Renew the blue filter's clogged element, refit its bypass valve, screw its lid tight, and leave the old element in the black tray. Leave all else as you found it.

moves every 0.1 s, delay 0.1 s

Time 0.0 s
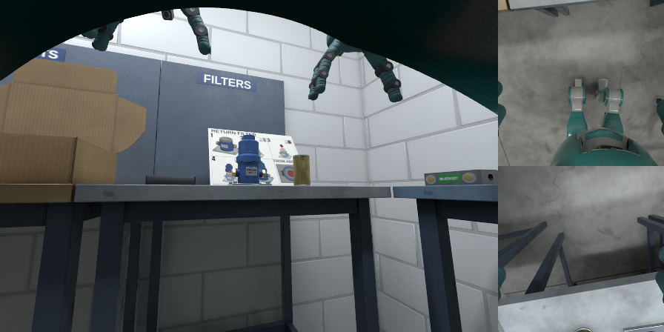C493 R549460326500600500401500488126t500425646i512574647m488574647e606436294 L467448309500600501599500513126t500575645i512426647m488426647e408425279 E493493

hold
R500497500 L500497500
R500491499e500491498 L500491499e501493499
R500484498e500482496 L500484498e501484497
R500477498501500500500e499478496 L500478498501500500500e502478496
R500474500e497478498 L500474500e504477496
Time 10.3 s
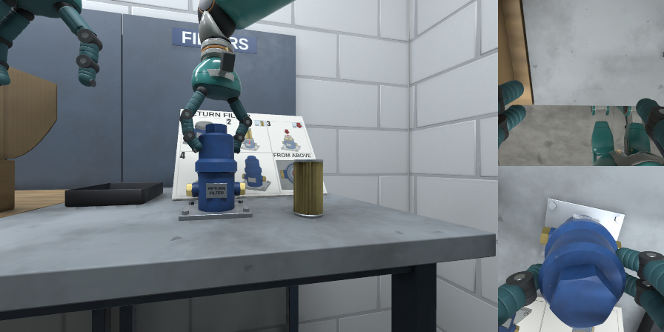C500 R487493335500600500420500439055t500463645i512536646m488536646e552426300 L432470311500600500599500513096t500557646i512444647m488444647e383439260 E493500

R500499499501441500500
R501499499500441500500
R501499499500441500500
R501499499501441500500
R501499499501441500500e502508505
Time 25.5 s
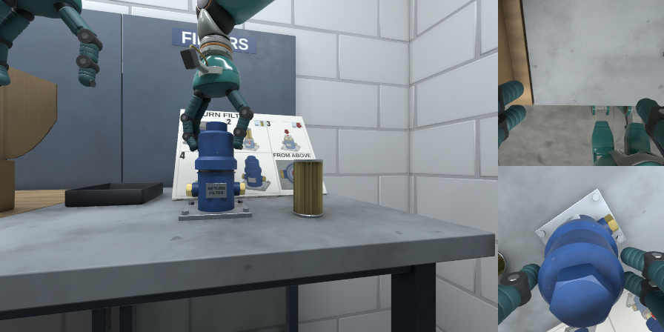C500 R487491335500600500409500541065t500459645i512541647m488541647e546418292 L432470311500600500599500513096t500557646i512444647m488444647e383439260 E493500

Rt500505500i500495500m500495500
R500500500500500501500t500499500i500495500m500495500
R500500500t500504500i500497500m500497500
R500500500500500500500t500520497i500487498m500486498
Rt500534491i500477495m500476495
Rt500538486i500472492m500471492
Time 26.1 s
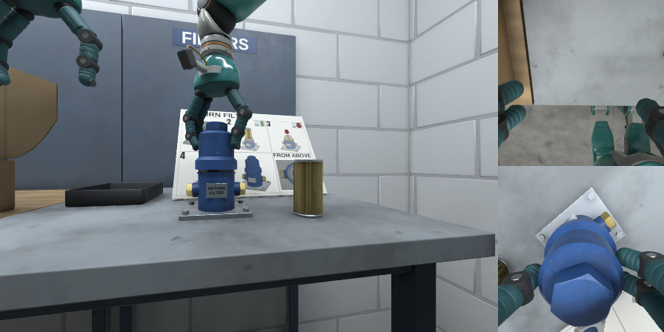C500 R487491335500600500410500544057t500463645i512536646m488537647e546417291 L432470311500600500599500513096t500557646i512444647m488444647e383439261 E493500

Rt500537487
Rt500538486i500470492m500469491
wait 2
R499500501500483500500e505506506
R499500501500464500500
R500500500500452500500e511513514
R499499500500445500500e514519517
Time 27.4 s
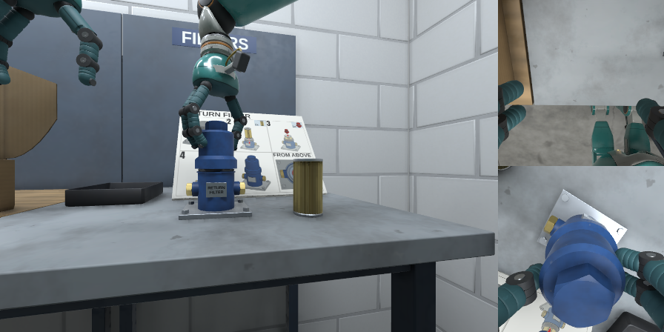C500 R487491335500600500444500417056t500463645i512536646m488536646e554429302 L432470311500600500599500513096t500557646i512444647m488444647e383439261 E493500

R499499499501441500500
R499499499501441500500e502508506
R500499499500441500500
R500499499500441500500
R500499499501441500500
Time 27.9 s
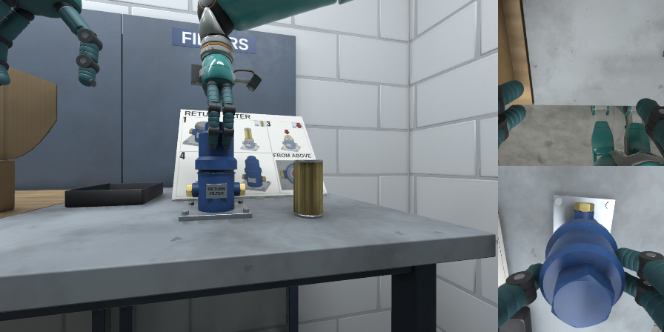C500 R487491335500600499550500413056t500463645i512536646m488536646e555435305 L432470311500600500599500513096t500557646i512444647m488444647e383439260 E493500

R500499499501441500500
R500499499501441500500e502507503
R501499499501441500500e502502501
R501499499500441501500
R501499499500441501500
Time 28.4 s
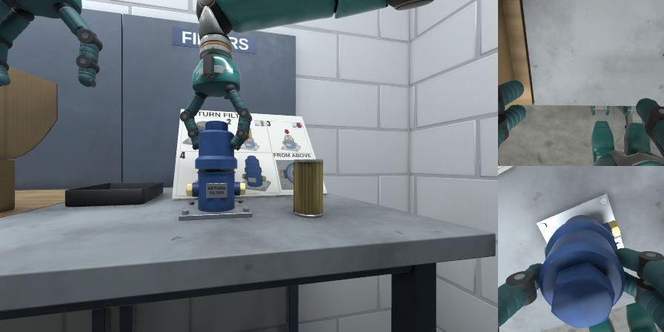C500 R487491335500600500600500506056t500463645i512536646m488536646e556439307 L432470311500600500599500513096t500557646i512444647m488444647e384439260 E493500

R501499499500441500500e502506502
R501499500501441500500
R501499500500442501500
R501499500500442501500
R501499500500441500500
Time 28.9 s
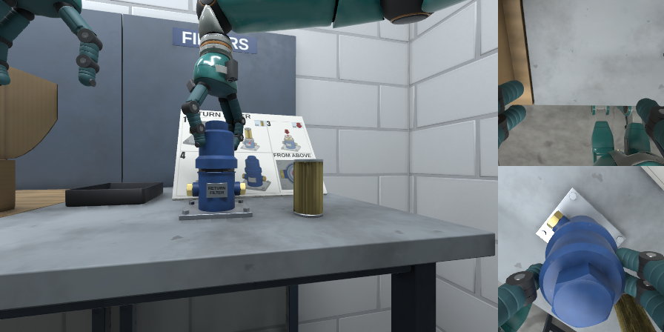C500 R487491335500600500539500592056t500463645i512536646m488536646e556444309 L432470311500600500599500513096t500557646i512444647m488444647e384439261 E493500

R501499501500441500500e500505502
R501499501500441500500
R501499501500441500500
R500499501500443500500
R500499501501449500500
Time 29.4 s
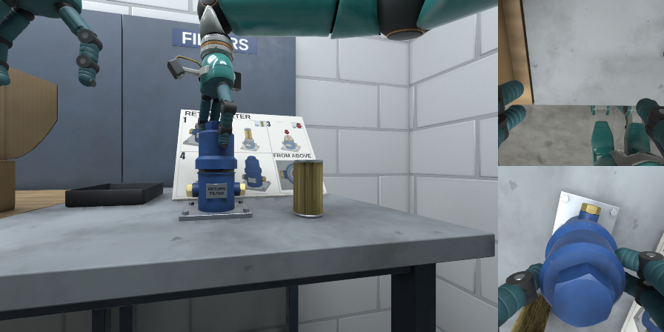C500 R487491335500600500444500583056t500463645i512536646m488536646e556447311 L432470311500600500599500513096t500557646i512444647m488444647e383439261 E493500

R500498501501458500500
R500496500500476500500
R500494500500492500500e498503501
hold
R500498500
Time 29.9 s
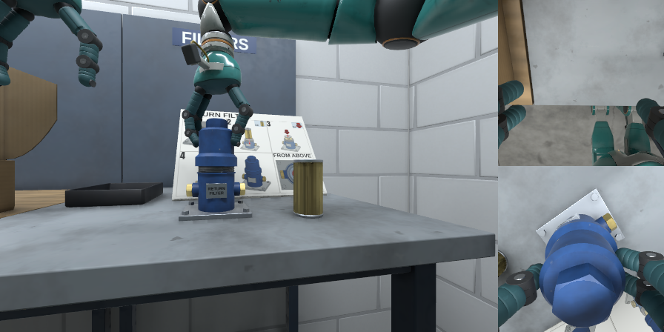C500 R487489335500600500406500535056t500463645i512536646m488536646e556450311 L432470311500600500599500513096t500557646i512444647m488444647e383439260 E493500

hold
hold
R499488499500503500500 L510502504500501500500t500494500i500505500m500505500
R499476499500506500500 L522504510500502500500
R500467499500509500500 L535506516500504501500i500505500m500505500
R503467501500510500500 L545508519500505501500i500505500m500505500
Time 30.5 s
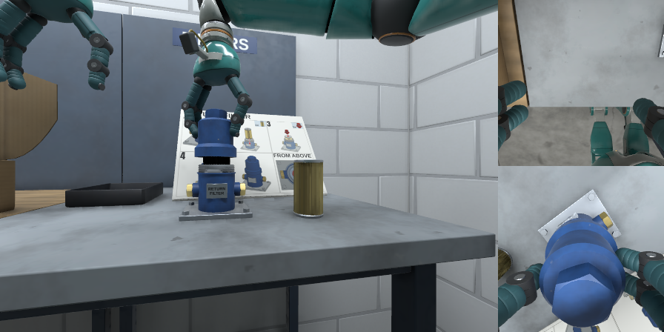C500 R487483335500600500409500541056t500463645i512536646m488536646e553445310 L438472314500600500599500511088t500552646i512448647m488448647e389439267 E493500

R518476509500511500500 L551509521501505500500e535496531
R534490517500511500500e525489496 L552509523501505499500t500499500e539496529
R545504523500511500500e536496498 L553509523500505500500t500500499i500501500m500501500e543498529
R549513525500512500500e539506500 L553509522500505500500t500496500i500505500m500505500e545501527
R550519526500512500500e538511501 L551509522501505500500t500498500i500501500m500501500e546502523
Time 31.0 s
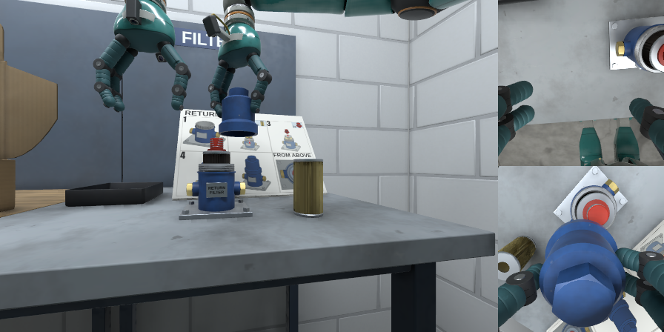C500 R502476342500600500419500559056t500463645i512536646m488536646e566442308 L467476326500600499600500501082t500551645i512452647m488452647e411437284 E493500

R549520525500512500500e535512499 L547509521501505500500t500494500i500504500m500504500e544503519
R547523524500512500500e533513498 L537506516501504500500t500501500i500498500m500498500
R543530523500512500500 L525504510501503500500t500501500
R534539518500512500500 L512502505
R524546513500512500500
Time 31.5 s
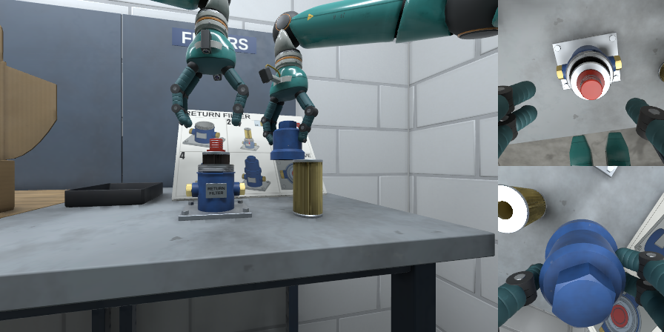C500 R528491356499600500435500576056t500463645i512536646m488536646e583451308 L487480335499600500600501494079t500549645i512453647m488453647e429439290 E493500

R512543506500510500500 L499500500500500499500
R504535502500507500500
R501524500500504500500
R500515500
R500507500
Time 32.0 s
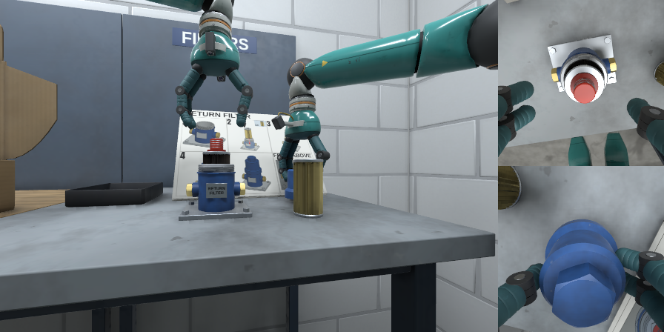C500 R533510358500600500447500585056t500463645i512536646m488536646e588459308 L487480335500600500600500494080t500549645i512452647m488452647e428439290 E493500

L500500500
hold
hold
Rt500520495i500484497m500484497 L501510499t500495500i500505500m500505500
R499500500t500501500i500499500m500499500 L503520498
Rt500499500i500501500m500501500 L502525498i500505500m500505500
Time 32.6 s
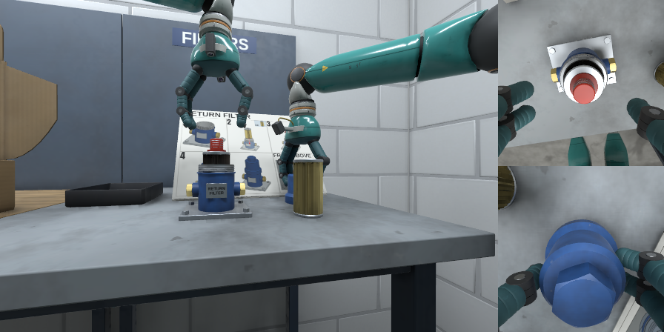C500 R533511358500600500447500585057t500463645i512536646m488537646e588459309 L487483335500600500600500494076t500547645i512454647m488454647e427441291 E493500

Rt500498500i500503500m500503500 L502526498t500497500i500505500m500505500
Rt500497500i500504500m500503500 L501526499t500496500i500505500m500505500
R500499500t500493500i500508500m500508500 L500522500t500498500i500502500m500502500
R500491500t500491500i500508500m500508500 L500513500t500492499i500506499m500506499
R500481500t500494500m500506500 Lt500495500i500505500m500505500
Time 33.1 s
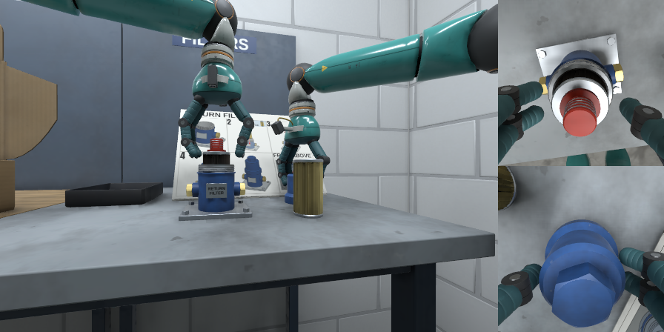C500 R533511358500600500447500585070t500456645i512543646m488543647e588459309 L488496334500600500600500494065t500542645i512460647m488460647e425446293 E493500

R500472499 Lt500495500i500505500m500505500
R500468496t500498500i500502500m500502500e497484497 Lt500495500i500505500m500505500
R497469482t500499500e504481493 Li500505500m500505500
R494473464 Lt500495500i500505500m500505500
R493480451 Lt500496500i500505500m500505500
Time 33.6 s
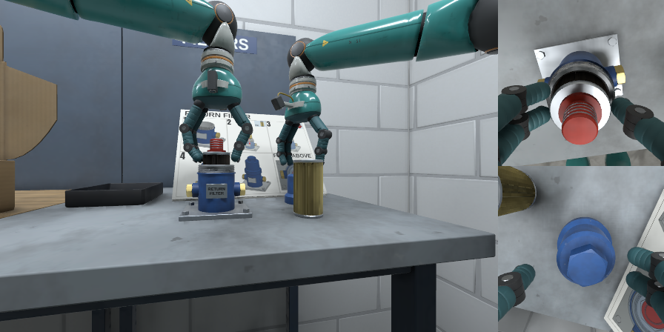C500 R532497355499600500447500585079t500451645i512547646m488548647e588452307 L488497334500600500600500494050t500534645i512467646m488467646e425446293 E493500

R492487447 Lt500496500i500505500m500505500
R493493456 Lt500501500i500501500m500500501
R495496470 Lt500494499i500504499m500504499
R497498485 Lt500487497i500508498m500509498
R499500495 Lt500482495i500512497m500512497
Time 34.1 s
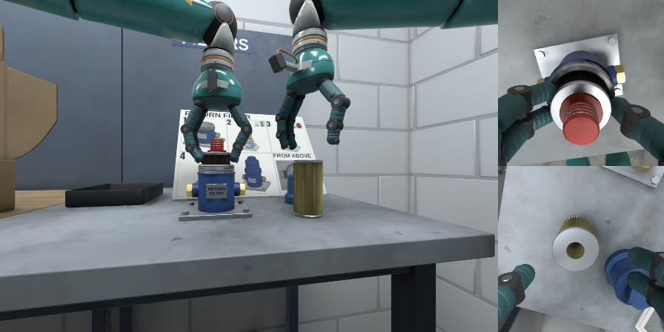C500 R528490331500600500447499585079t500451645i512548646m488548647e595448302 L488497334500600500600500494043t500531645i512471646m488471647e425446293 E493500

Lm500512497
Li500513497m500514497
R500501501t500505500i500495500m500496500 L500498500t500484496
R499506501m500495500 L500490500
R499513502i500495500m500495500 L500480500
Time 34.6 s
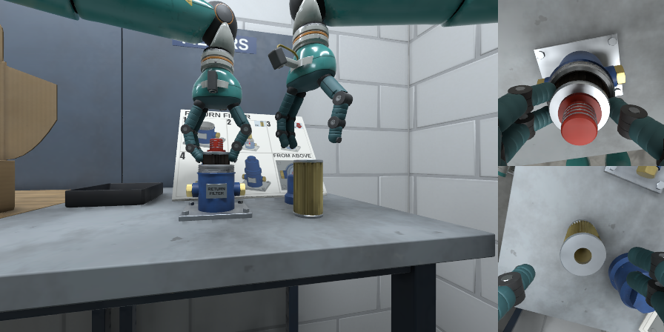C500 R528490330499600500447500585075t500453645i512546646m488546647e595448302 L488496334500600500600500494041t500529645i512471646m488471646e425446293 E493500

R500517502t500503500i500496500m500495500e500503501 L500471499
R500519501i500498500m500498500 L501466500
R500516500t500508500i500494500m500494500 L501464500
R500514500t500505500 L497467501
R500508500t500505500i500495500m500495500 L481477507500498500500
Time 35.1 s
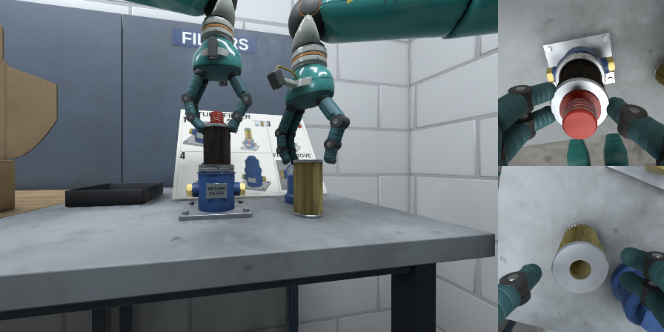C500 R528499331500600500447500584062t500460645i512539646m488540647e596451303 L488479334500600500600500494041t500530645i512472646m488472646e429438290 E493500

Rt500505500i500495500m500495500 L463489515500497500500
Ri500495500m500495500 L449503520500496500500
Rt500505500i500495500m500495500 L445512522500495500500e472507495
Rt500505500i500495500m500495500 L445516522500495500500
Rt500505500i500495500m500495500 L446517522500495501500
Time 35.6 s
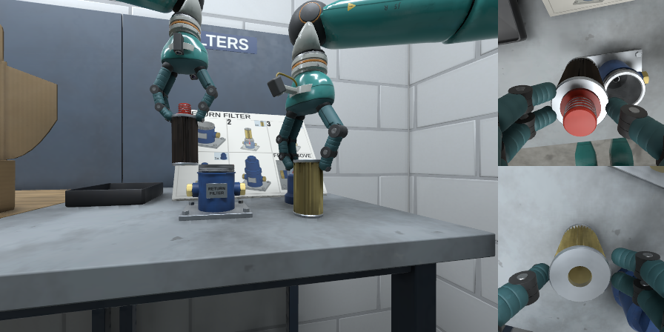C500 R528501331500600500447500585049t500467645i512532647m488533647e596451303 L465478343501600500600499501041t500530645i512472646m488472647e417441288 E493500

Rt500505500i500495500m500495500 L446518521500495501500
Rt500499500i500501500m500495500 L445517522500495500500
Rt500503499i500498499m500498499 L446518522501496500500
Rt500510498i500493499m500494499 L450520520501496501500
Rt500517495i500488497m500490497 L461523515500496501500
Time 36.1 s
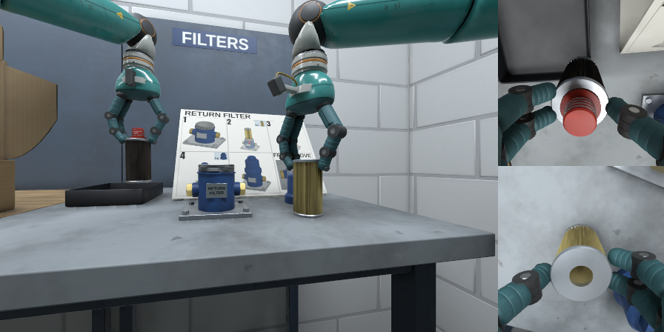C500 R528500331499600500447500585044t500468646i512530646m488529647e596451303 L435488356500600500600500509041t500530645i512472646m488472647e409448287 E493500

R500499500t500518495i500487497m500488497 L473524510500497500500
R500494500i500486497m500487497 L487520506
R499486500500502500500 L496514502
R494473500500513500500 L501508500
R487462501500525500500
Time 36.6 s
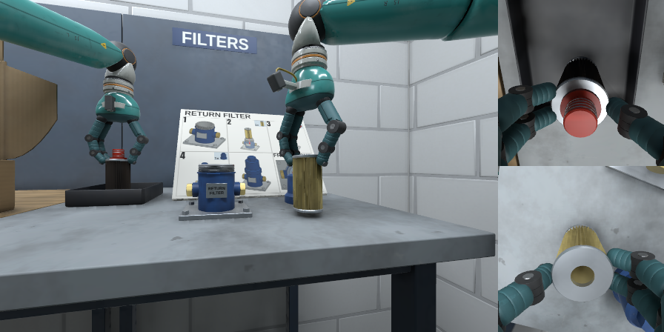C500 R527496331499600500450500587041t500471645i512530646m488528646e594449303 L425497360500600500599500513041t500530645i512472646m488472646e406453288 E493500

R473459503500532499500
R460464505500536499500e458475506
R450472505499537500500e450477506
R446478505500537500500e447482504
R447484506500536500500e446485501
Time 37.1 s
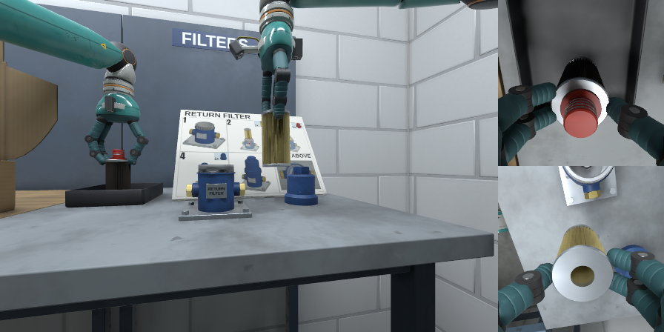C500 R508477333500600499511501599041t500471645i512530646m488528646e571437306 L425498360500600501599500513041t500530645i512472646m488472646e406453288 E493500

R450489506500534500500
R462498504500526501500
R476507503501518501500
R490506503501510500500
R497502502500503500500
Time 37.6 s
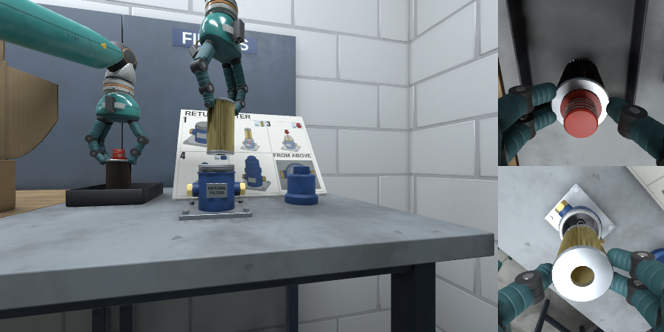C500 R488475334500600500557500582041t500471645i512530646m488528646e553435305 L425497360500600501599500513041t500530645i512472646m488472646e406452288 E493500

hold
hold
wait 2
R499501501
hold
hold
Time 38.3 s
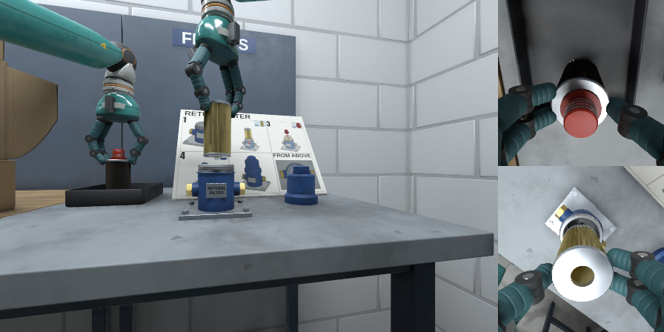C500 R488475335500600500558500582041t500471645i512530646m488528646e553435305 L425497360500600501599500513041t500530645i512472646m488472646e406452288 E493500

hold
L500503501499500500500
L500500501498500500500
R500500501
hold
hold
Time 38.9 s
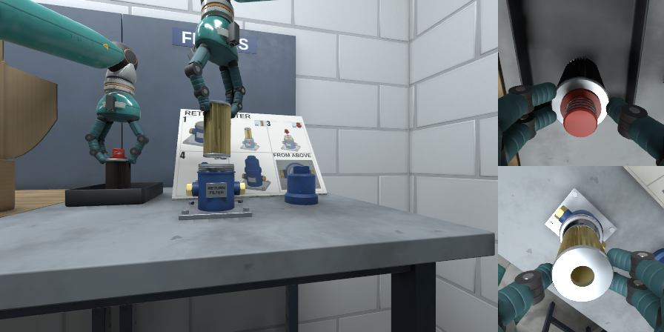C500 R488475335500600500557500582041t500471645i512530646m488528646e553435305 L425497360500600499599500513041t500530645i512472646m488472646e408452288 E493500

R499504502 Lt500491498i500506499m500506499
R499508503 Lt500500499i500501500m500501500
R499511502 Lt500502500i500499500m500499500
R500512500 Lt500502500i500497500m500497500
R500519500 Lt500503500i500496500m500496500
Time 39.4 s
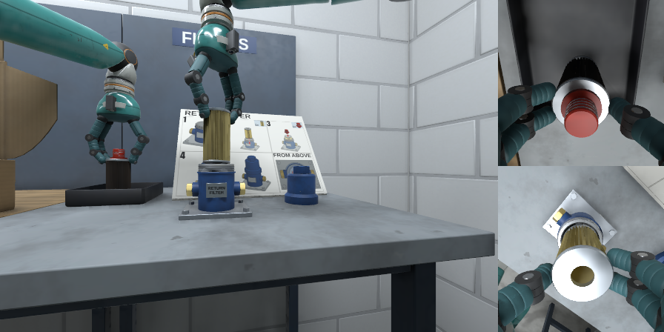C500 R487480335500600500557500582041t500471645i512530646m488528646e554437306 L425497360500600499599500513045t500532645i512470646m488470647e408452288 E493500

R500527500 L501499500t500505500i500494500m500493500
R500531500 L500495500m500495500
R500530500 L500490500
R500525500e504509504 L500489499501500500500
R500518500e503505502 L501490499
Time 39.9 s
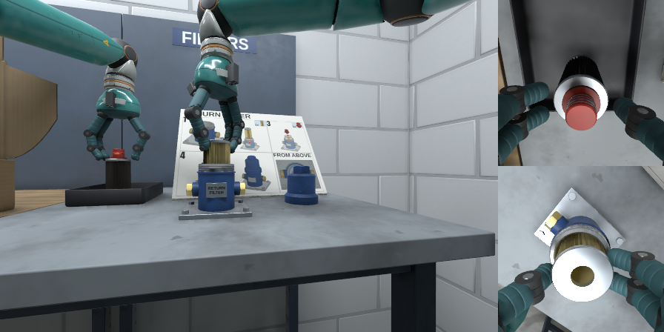C500 R487495335500600500557500582041t500471645i512529646m488528646e556443309 L425494359500600499599500513055t500537645i512465646m488465647e408451288 E493500

R500509500 L500494500
R500503501 L500498500
L500500500
Lt500496500i500504500m500504500
Lt500495500m500505500
Li500504500m500505500
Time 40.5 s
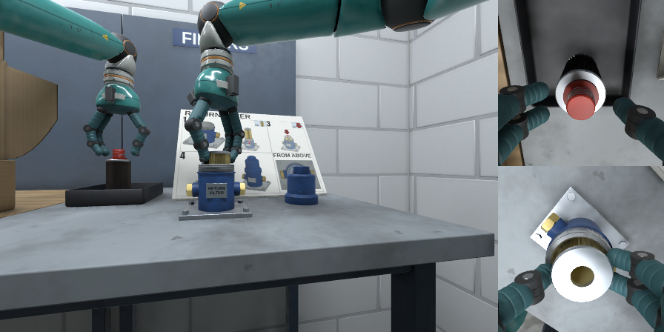C500 R487497335500600500557500582041t500471645i512529646m488528646e557444310 L425492359500600500599500513051t500534645i512467646m488467647e409450288 E493500

Lt500495500i500504500m500505500
Lt500495500i500504500m500505500
Lt500495500i500504500m500505500
Lt500495500i500504500m500505500
Lt500495500i500504500m500505500
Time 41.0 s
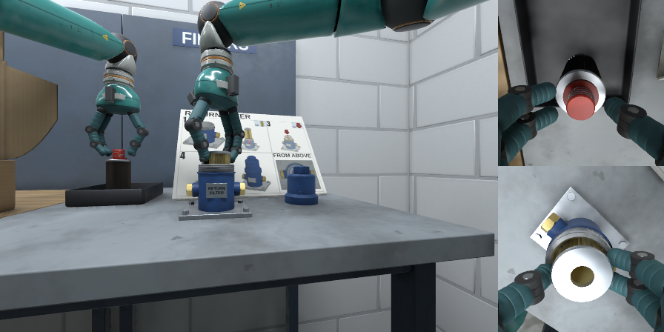C500 R487497335500600500557500582041t500471645i512529646m488528646e557444310 L425492359500600500599500513037t500527645i512472646m488474647e409450288 E493500

Lt500495500i500504500m500505500
Lt500496500i500504500m500505500
Lt500496500i500504500m500505500
Lt500496500i500504500m500505500
Lt500496500i500504500m500505500
